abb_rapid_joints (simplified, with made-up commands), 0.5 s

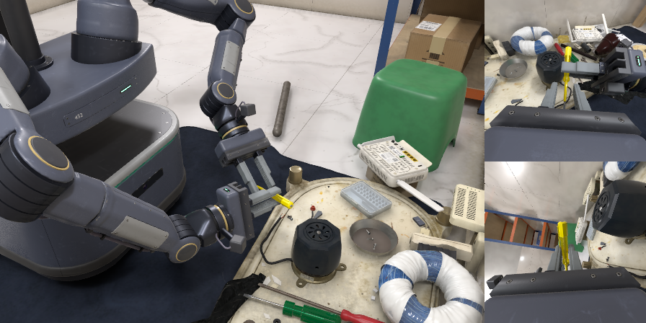R joints 28 105 23 71 84 50 70, 537 55 224, 50 86 0, 22 -13 -97, 13. L joints 57 99 44 109 -3 -38 76, 497 80 221, 71 -41 -58, -50 -87 0, 31. Torso joints 39. Camera 784 -571 790, -37 72 -58, 89 46 0
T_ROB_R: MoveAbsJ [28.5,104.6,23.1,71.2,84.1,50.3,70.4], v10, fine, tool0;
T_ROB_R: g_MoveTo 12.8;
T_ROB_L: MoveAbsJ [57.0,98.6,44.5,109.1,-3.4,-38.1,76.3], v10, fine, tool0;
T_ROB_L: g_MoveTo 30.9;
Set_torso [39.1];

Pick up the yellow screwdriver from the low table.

T_ROB_R: g_MoveTo 0.4;
T_ROB_L: MoveAbsJ [58.8,96.7,44.3,113.0,-3.3,-39.5,76.1], v40, fine, tool0;
T_ROB_L: g_MoveTo 34.6;
